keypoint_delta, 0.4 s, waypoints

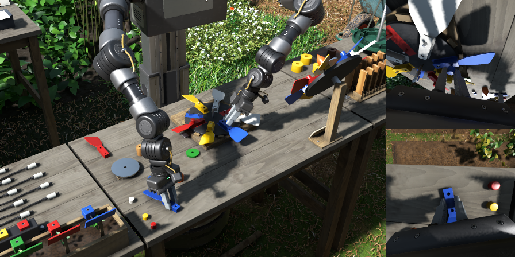R -72 1102 1090, 20 97 -17, -64 0 -77, 19. L 138 1042 1471, -50 87 -4, 9 0 -100, 18. Base. Camera 1119, 0 59 81, 100 0 0

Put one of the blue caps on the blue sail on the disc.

R500500500488500486512500514 L500509500498500518501500482 B500500500
